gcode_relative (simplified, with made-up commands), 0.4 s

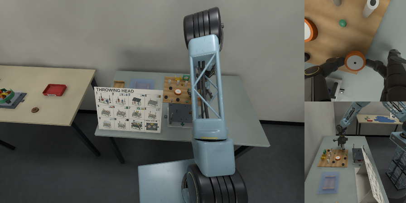R 700 -248 854, 0 -2 -100, 3 -100 2, 52, tips 0 -39 165, 30 104 173, 0 36 165, -30 105 172. Base. Camera 15 193 1715, 61 -7 -79, -12 -99 0

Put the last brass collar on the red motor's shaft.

G91 G1 X-0.6 Y-1.4 Z-4.6 A0.0 B0.0 C0.0 S37.3
M100 (ring) 0.0 -5.1 2.0
